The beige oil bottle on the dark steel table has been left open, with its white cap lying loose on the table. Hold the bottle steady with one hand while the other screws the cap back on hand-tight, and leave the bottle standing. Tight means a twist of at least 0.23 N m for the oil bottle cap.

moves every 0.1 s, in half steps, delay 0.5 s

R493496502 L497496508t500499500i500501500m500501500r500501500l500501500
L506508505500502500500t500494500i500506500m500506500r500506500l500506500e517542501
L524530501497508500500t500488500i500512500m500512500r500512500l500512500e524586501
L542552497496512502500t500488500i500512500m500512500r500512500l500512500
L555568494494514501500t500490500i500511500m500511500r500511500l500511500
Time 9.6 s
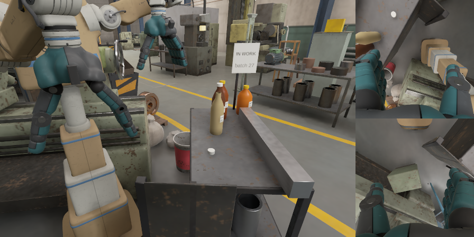C525 R443545343500600500585500552156t500404681i543593684m514593684r486593684l457593684e377503388 L478526464500600501414500448156t500597680i543407683m514407683r486407683l457407683e487452546

L560576491494516498500t500490499i500511500m500511500r500511500l500511500
L560580488494516498500t500490500i500511500m500511500r500511500l500511500
L559582485494516498500t500490500i500511500m500511500r500511500l500511500
L558584484495516496500t500490500i500511500m500511500r500511500l500511500
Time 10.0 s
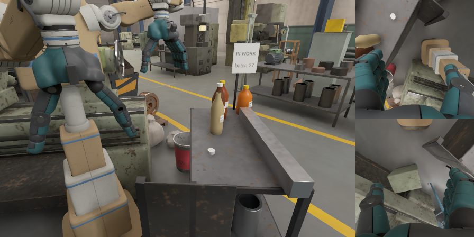C525 R443545343500600500585500552156t500404681i543593684m514593684r486593684l457593684e377503388 L483533463499600499412498453144t500587681i543418684m514418684r486418684l457418684e491465546

L555586481498516493500t500490500i500511500m500511500r500511500l500511500
L553588480499514494500t500490500i500511500m500511500r500511500l500511500
L553586477499514494500t500490500i500511500m500511500r500511500l500511500
L552588474500514493500t500490500i500511500m500511500r500511500l500511500
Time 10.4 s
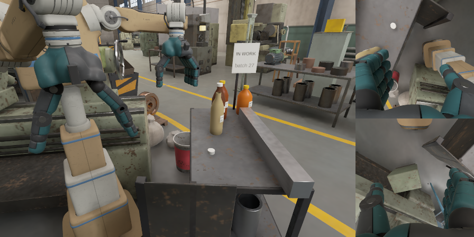C525 R443545343500600500585500552156t500404681i543593684m514593684r486593684l457593684e377503388 L499553459497600494406495465117t500575681i543432684m514432684r486432684l457432684e492495545

L549586472503514492500t500490500i500512500m500512500r500512500l500512500
L549586469503514492500t500490500i500512500m500512500r500512500l500512500
L548584466502516491500t500490500i500512500m500512500r500512500l500512500
L548584466500516490500t500489500i500506500m500506500r500506500l500506500
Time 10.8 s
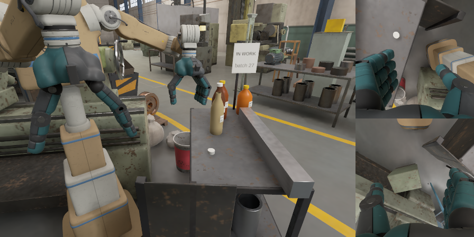C525 R443545343500600500585500552156t500404681i543593684m514593684r486593684l457593684e377503388 L510570454497600493403496475096t500566681i543444684m514444684r486444684l457444684e486520536

L543582470503516490500t500489499i500505499m500505499r500505499l500505499
L535582474506518489500t500489499
L523574480504516491500t500499500
L509562489502510494500t500493499i500505500m500505500r500505500l500505500
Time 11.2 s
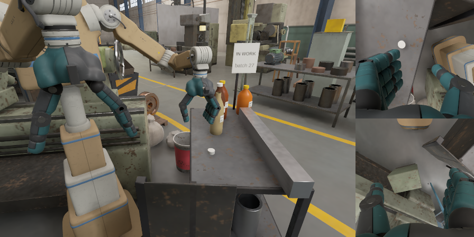C525 R443545343500600500585500552156t500404681i543593684m514593684r486593684l457593684e377504388 L523592446499600495401499488068t500554681i543460684m514460684r486460684l457460684e480536522

L500538497t500495500i500501500m500501500r500501500l500501500
L497512500
Lt500496499i500501500m500501500r500501500l500501500
L499494502500500497500t500492499i500503500m500503500r500503500l500503500
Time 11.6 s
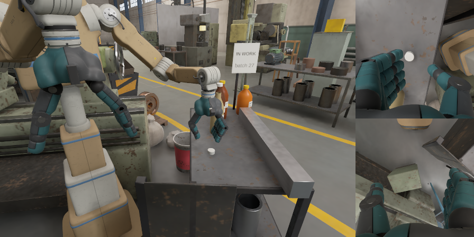C525 R443545343500600500585500552156t500404681i543593684m514593684r486593684l457593684e377504388 L530610441503600499400503499057t500546681i543463683m514463683r486463683l457463683e475543508

Lt500498500i500501500m500501500r500501500l500501500
Li500498500m500498500r500498500l500498500
hold
hold
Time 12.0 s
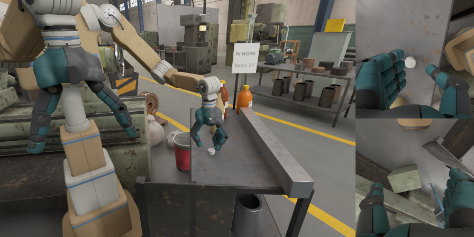C525 R443545343500600500585500552156t500404681i543593684m514593684r486593684l457593684e377504388 L530614441504600498400504500051t500541680i543464683m514464683r486464683l457464683e473544506

L494492501
L493490502
L496492502
hold
hold
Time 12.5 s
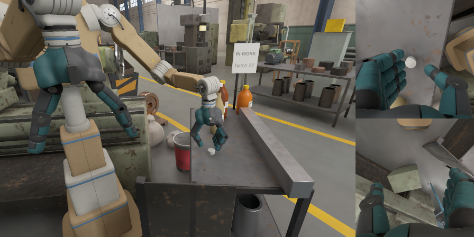C525 R443545343500600500585500552156t500404681i543593684m514593684r486593684l457593684e377503388 L530614441505600499400505500049t500539680i543464683m514464683r486464683l457464683e473544506

L508508499500498500500
L518520499500496500500
L514528501
L504526501
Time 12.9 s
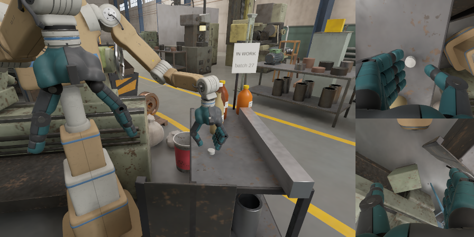C525 R443545343500600500585500552156t500404681i543593684m514593684r486593684l457593684e377504388 L530614441505600499400505500049t500539680i543464683m514464683r486464683l457464683e473544507

L497514500500500497500
hold
hold
hold
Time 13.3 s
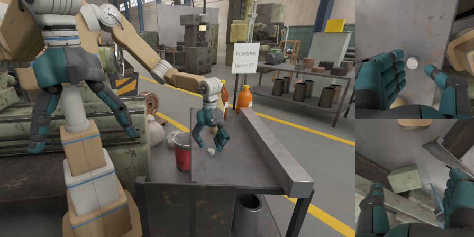C525 R443545343500600500585500552156t500404681i543593684m514593684r486593684l457593684e377504388 L533617441504600499400504499049t500539680i543464683m514464683r486464683l457464683e474544503

L496496502
L496500502
L496504502
L496506502
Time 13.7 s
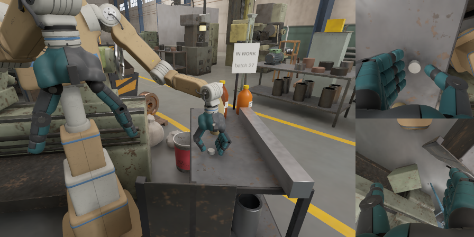C525 R443545343500600500585500552156t500404681i543593684m514593684r486593684l457593684e377504388 L533620440505600499400505499049t500539680i543464683m514464683r486464683l457464683e473544502

L497506500
L496506502
L496504502
L496494502
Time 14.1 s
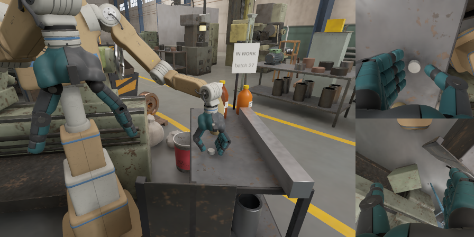C525 R443545343500600500585500552156t500404681i543593684m514593684r486593684l457593684e377503388 L533622441505600499400505499049t500539680i543464683m514464683r486464683l457464683e473545502

Lt500501500
hold
hold
R492496504
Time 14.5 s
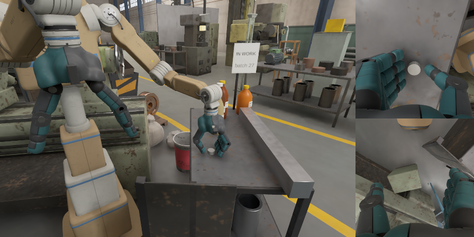C525 R443545343500600500585500552156t500404681i543593684m514593684r486593684l457593684e377504388 L533623440505600499400505499049t500539680i543464683m514464683r486464683l457464683e473545501

hold
L496496502
Lt500494500i500505500m500505500r500505500l500505500
Lt500489500i500511500m500511500r500511500l500511500
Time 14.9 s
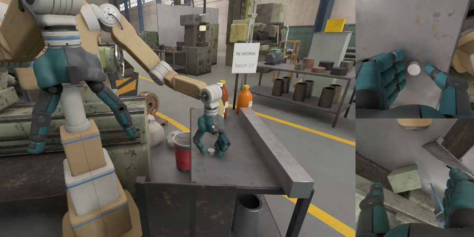C525 R443545343500600500585500552156t500404681i543593684m514593684r486593684l457593684e377503388 L533623441505600499400505499049t500539680i543464683m514464683r486464683l457464683e473545502

Lt500488500i500511500m500511500r500511500l500511500
Lt500489500i500511500m500511500r500511500l500511500
Lt500489500i500511500m500511500r500511500l500511500
Lt500499499i500499500m500499500r500499500l500499500
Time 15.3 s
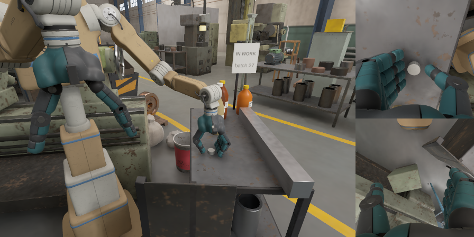C525 R443545343500600500585500552156t500404681i543593684m514593684r486593684l457593684e377504388 L533623441505600499400505499048t500539680i543465683m514465683r486465683l457465683e473545502

Lt500494497i500499499m500499499r500499499l500499499
Lt500488495i500502498m500501498r500501498l500502498
Lm500504498r500504498
Lt500489497i500505499m500506499r500506499l500505499
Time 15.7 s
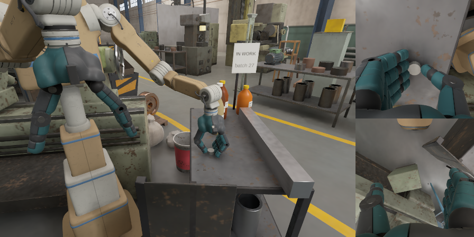C525 R443545343500600500585500552156t500404681i543593684m514593684r486593684l457593684e377504388 L533623441505600499400505499025t500529681i543478684m514478684r486478684l457478684e473545502

hold
hold
L498490503r500506498
L498470503
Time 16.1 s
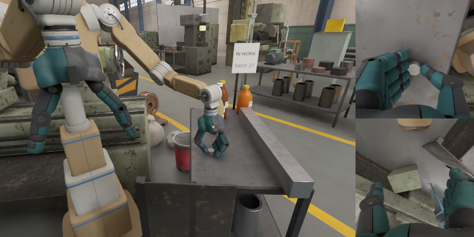C525 R443545343500600500585500552156t500404681i543593684m514593684r486593684l457593684e377504388 L533623441505600499400505499025t500526679i543476683m514476683r486476683l457476683e473545502

L502446504498498499500
L518432519497490498500
L534426534492482497500
L542422544490476497500
L542418547490476497500
L539412545490476497500
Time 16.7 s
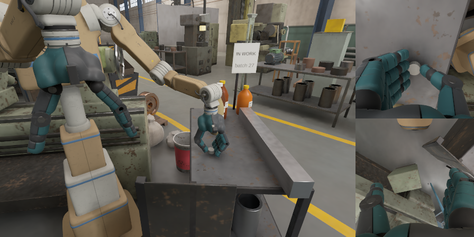C525 R443545343500600500585500552156t500404681i543593684m514593684r486593684l457593684e377504388 L534618441506600498400505498024t500526679i543476683m514476683r486476683l457476683e474544504

L537410541491478498500
L536410538494478498500
L536410535496480499500
L539410535497482500500
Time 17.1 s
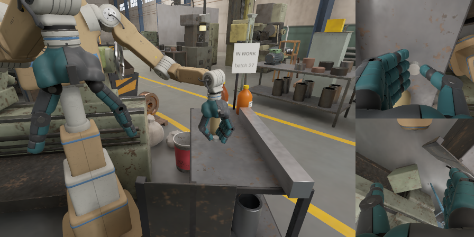C525 R443545344500600500585500552156t500404681i543593684m514593684r486593684l457593684e377504388 L542602449509599493402508482024t500526679i543476683m514476683r486476683l457476683e481536517

L540408536497480500500
L534410541498478499500
L524412551498476499500
L508418562500474500500
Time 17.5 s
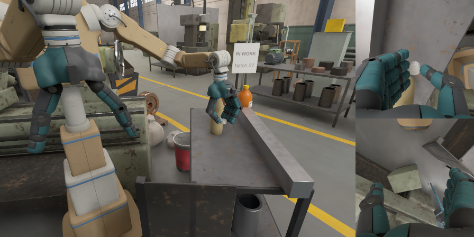C525 R443545343500600500585500552156t500404681i543593684m514593684r486593684l457593684e377504388 L550586456512599490406508467024t500526679i543476683m514476683r486476683l457476683e488523527

L494424571502470501500
L472444579504466505500
L458464584506466509500
L453486578507470510500
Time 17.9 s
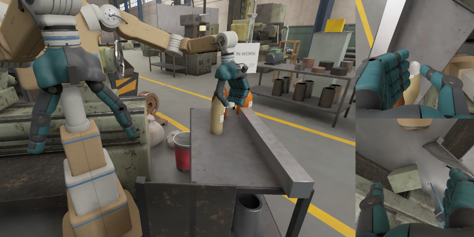C525 R443545343500600500585500552156t500404681i543593684m514593684r486593684l457593684e377504388 L559565466514599490413507451024t500526679i543476683m514476683r486476683l457476683e493508533

L455500569509472512500
L462506556507478510500
L470504543506484509500
L481500525
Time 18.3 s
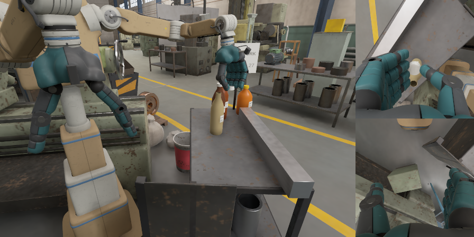C525 R443545344500600500585500552156t500404681i543593684m514593684r486593684l457593684e376504388 L556554479513599495425506434024t500526679i543476683m514476683r486476683l457476683e491487547

L490496513502498501500
hold
hold
hold
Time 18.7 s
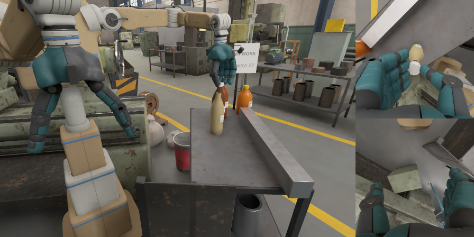C525 R443545343500600500585500552156t500404681i543593684m514593684r486593684l457593684e377503388 L548555493505600503440505420024t500526679i543476683m514476683r486476683l457476683e489474552

hold
L491494508
L490494510
hold
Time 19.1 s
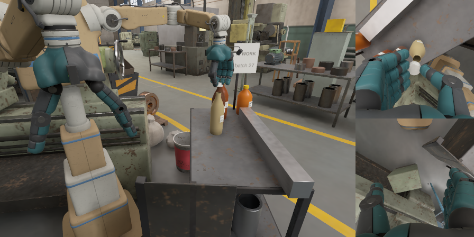C525 R443545343500600500585500552156t500404681i543593684m514593684r486593684l457593684e377503388 L547556494504600504440505420024t500526679i543476683m514476683r486476683l457476683e489474553

L492492507
Lt500491498m500506498
hold
L494496505
L495500504
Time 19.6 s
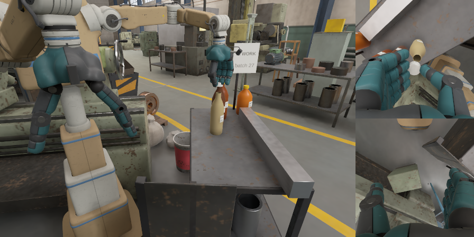C525 R443545343500600500585500552156t500404681i543593684m514593684r486593684l457593684e376504388 L547556494504600504440505420024t500526679i543476683m514476683r486476683l457476683e488472553

L494502501
L494504501
L496504502
L496504499
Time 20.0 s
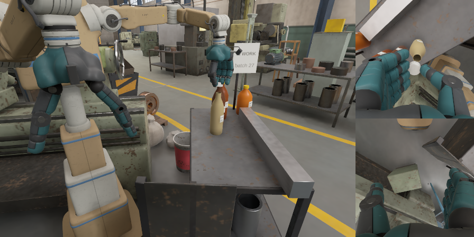C525 R443545343500600500585500552156t500404681i543593684m514593684r486593684l457593684e376504388 L547556494504600504440505420025t500527680i543476683m514476683r486476683l457476683e488473553

L496504499
L496504499
L497504500
L497504500
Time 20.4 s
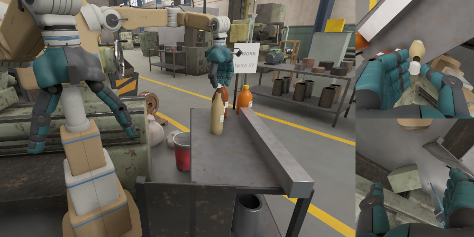C525 R443545343500600500585500552156t500404681i543593684m514593684r486593684l457593684e376504388 L547558493504600504440505420025t500527680i543476683m514476683r486476683l457476683e489478553

L497504500
L494506501
L496506502
L496506502
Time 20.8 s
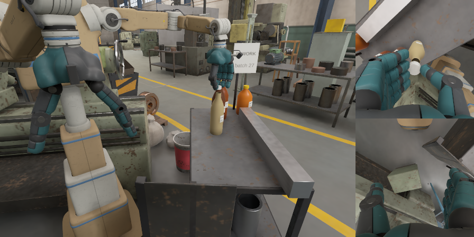C525 R443545343500600500585500552156t500404681i543593684m514593684r486593684l457593684e376504388 L548560492504600504440505420025t500527680i543476683m514476683r486476683l457476683e489483552

L495504504
L495504504
L495506504
L495506504
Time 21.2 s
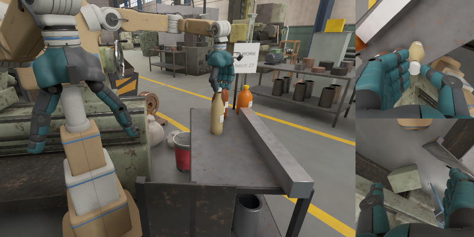C525 R443545343500600500585500552156t500404681i543593684m514593684r486593684l457593684e376504388 L548562492504600504440505420025t500527680i543476683m514476683r486476683l457476683e489487551

L495506504
L495494504
hold
hold
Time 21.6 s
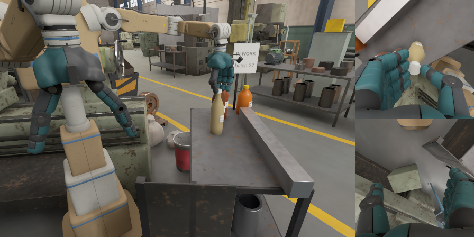C525 R443545343500600500585500552156t500404681i543593684m514593684r486593684l457593684e376504388 L548565491504600504440505420025t500527680i543476683m514476683r486476683l457476683e489489551

hold
hold
hold
L495494504
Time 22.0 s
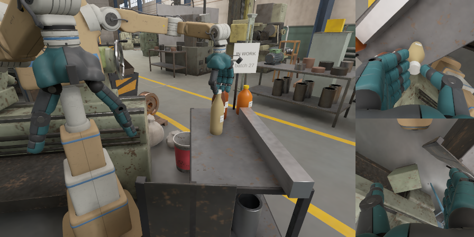C525 R443545343500600500585500552156t500404681i543593684m514593684r486593684l457593684e377503388 L548565491504600504440505420025t500527680i543476683m514476683r486476683l457476683e489489551

L496492505
L496490505
R493496502
L494494505500500500500
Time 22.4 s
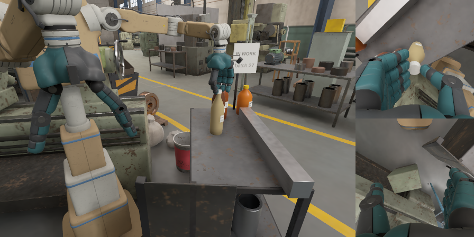C525 R443545343500600500585500552156t500404681i543593684m514593684r486593684l457593684e377503388 L548565491504600504440505420025t500527680i543476683m514476683r486476683l457476683e489489551

L492496504
L494498505
L495502504
L496504505
